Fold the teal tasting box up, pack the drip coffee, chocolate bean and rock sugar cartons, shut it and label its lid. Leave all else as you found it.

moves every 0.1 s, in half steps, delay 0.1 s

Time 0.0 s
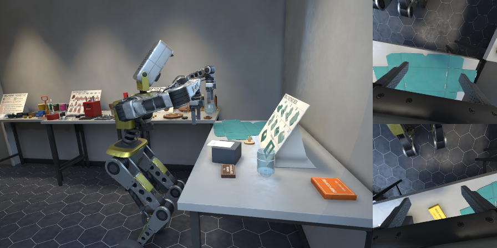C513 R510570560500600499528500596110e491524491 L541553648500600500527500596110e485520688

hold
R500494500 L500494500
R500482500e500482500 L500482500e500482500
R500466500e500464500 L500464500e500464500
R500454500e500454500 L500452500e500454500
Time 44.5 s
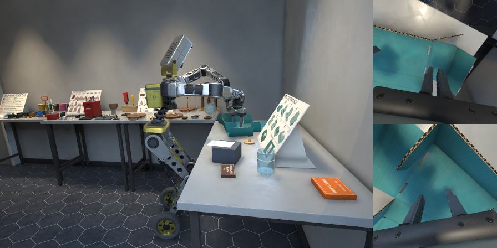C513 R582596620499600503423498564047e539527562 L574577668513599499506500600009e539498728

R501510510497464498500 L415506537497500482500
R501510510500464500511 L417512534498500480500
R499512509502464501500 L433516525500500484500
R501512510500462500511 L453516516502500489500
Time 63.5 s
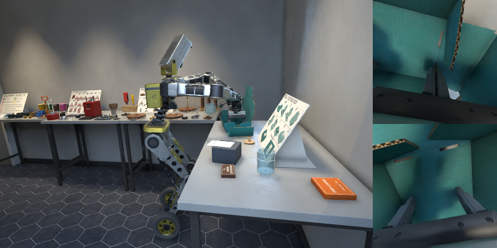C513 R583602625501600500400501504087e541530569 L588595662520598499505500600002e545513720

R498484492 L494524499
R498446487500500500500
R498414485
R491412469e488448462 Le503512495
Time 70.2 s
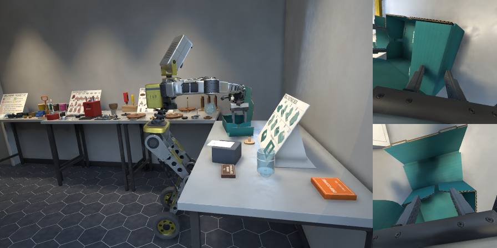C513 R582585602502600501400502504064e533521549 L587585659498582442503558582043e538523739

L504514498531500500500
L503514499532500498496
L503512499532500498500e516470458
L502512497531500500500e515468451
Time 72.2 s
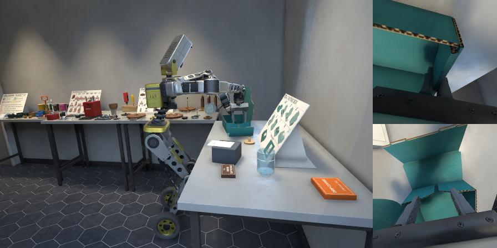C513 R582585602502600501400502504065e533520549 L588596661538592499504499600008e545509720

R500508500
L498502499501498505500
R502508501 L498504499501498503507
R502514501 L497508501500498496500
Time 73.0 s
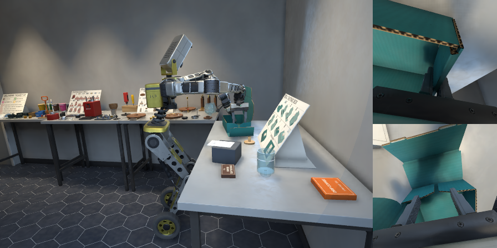C513 R582585602502600501400502504065e533521549 L588597661545589498504500600009e545510720

L495534501500500500500
L496540500
L497542501
L497544501
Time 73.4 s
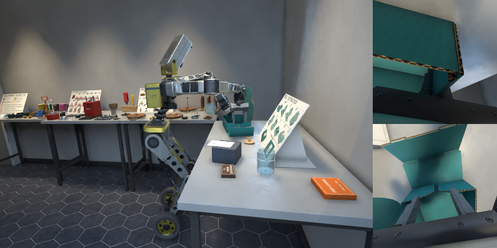C513 R582585602502600501400502504065e533521549 L588599661550587498504499600009e545514721

L497548501
hold
L499538502500502500510
L500526500499502497503
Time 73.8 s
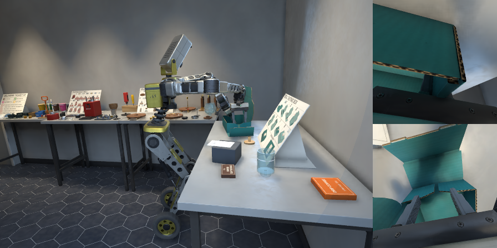C513 R582585602503600501400503504065e533521549 L587601661547588499504500600010e545515721

L502514501499502497508
L502500501
L502492501
L503492499
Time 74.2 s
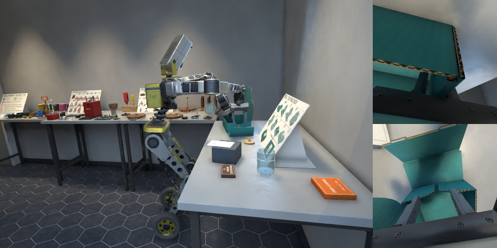C513 R582585602503600501400502504064e533521549 L587600661546589498505500600026e545514721

L502492501
L492480502e496478502
L483464501
L474448501501500503500
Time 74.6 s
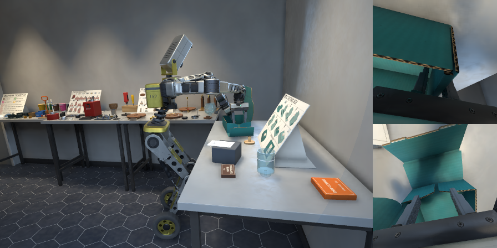C513 R582585602502600501400502504064e533521549 L586597661548588498505500600026e545512722

L472444500501500510505
L483454497503498518500
L497466493503498525505
L502472489502500532500
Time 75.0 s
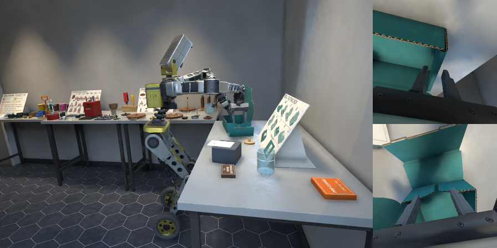C513 R582585602503600501400503504064e533521549 L581586661542591499505499600031e542505725

L502476492500500531500
L501482494500500523500
L501488494501500517500e503496488
hold
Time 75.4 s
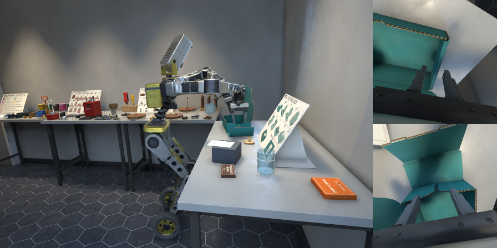C513 R582585602503600501400502504064e533521549 L581580660522597499504500600036e543503723

L503502499501500503503
L503504502500500500500
L503502499
hold
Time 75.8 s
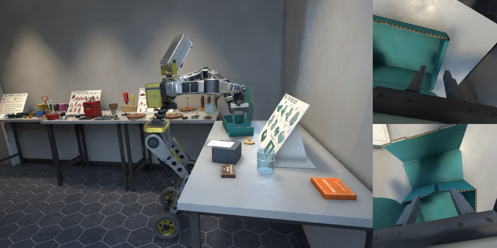C513 R582585602503600501400502504064e533521549 L581579659518598500505500600039e543503722

hold
R499498497 L506500478500500507513
R500478496501504503496 L507502453500500516540
R500466488502514501500 L507514430501500522500
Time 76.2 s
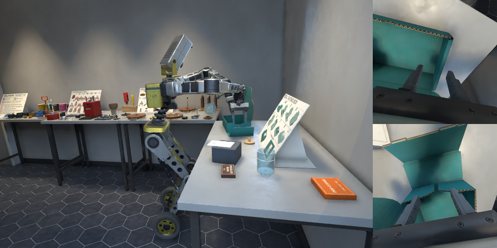C513 R582584602501600501400501504065e533520549 L582579656515599500505500600066e543503720

R497468482500526500491 L508530421502498524509
R496482476499532502500 L505562438501498517500e516552423
R498492473499536502494 L502586466500500507500e509550450
R496496472500538500500 L501580487
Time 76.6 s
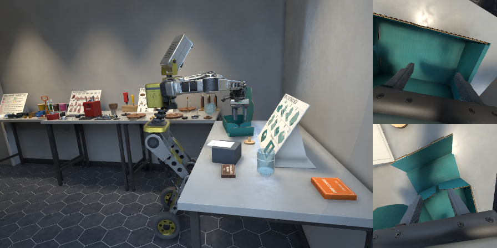C513 R582579597501600500403501524048e531518546 L583589642500600501504499600088e548512703

R497498470500538500494 L501562494
R497498470499536502500 L499544497
R497498470499536502496 L500530500498500499503
R498498473500538500500e486492485 L502524501
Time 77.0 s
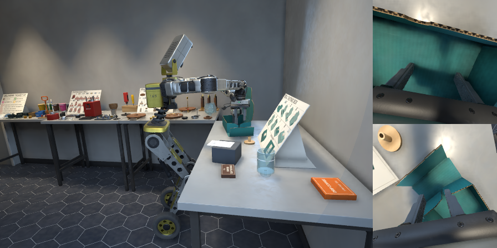C513 R581578591501600500414500551038e528518542 L583602640500600500504500600088e549521698

R499500474500538500500 L500524500500500500500
R501502475499536502500 L500524500
R503504476499536502500
R504504477500538500500
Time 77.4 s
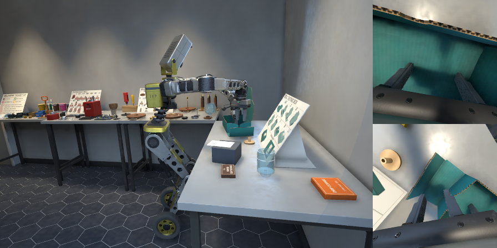C513 R581578585500600500432500573039e526517540 L583602640500600500504500600091e549522698

R506504478500538500496
R506506478500536500500
R504506477500536500496
R503504479500538500500
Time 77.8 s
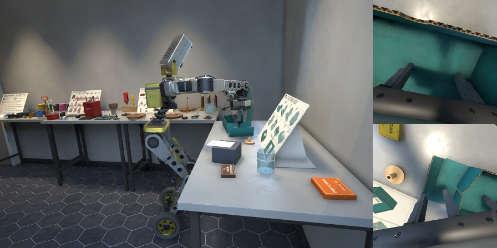C513 R581578580501600500455501589033e524517538 L583602640500600500504500600091e549522698

R503504479500538500500e492494493
R504504477500536500500
R505504475500536500497
R502506473501536503500
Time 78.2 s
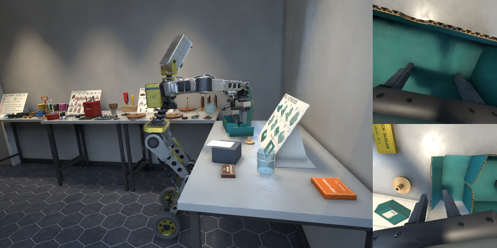C513 R582579575501600500482500598030e522517536 L583602640500600500504500600091e549522698

R500510469501532503500
R498524457500522500500
R495544450500512500500
R494572466
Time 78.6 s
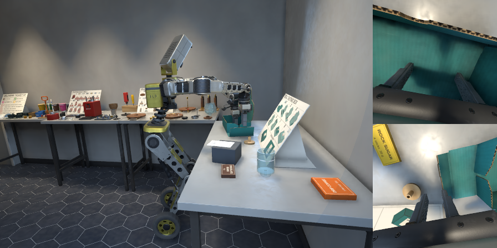C513 R581582567500600500503500600030e519519533 L583602640500600500504500600091e549522698

R499590490e503528502
R502582504
R504562512
R507540523
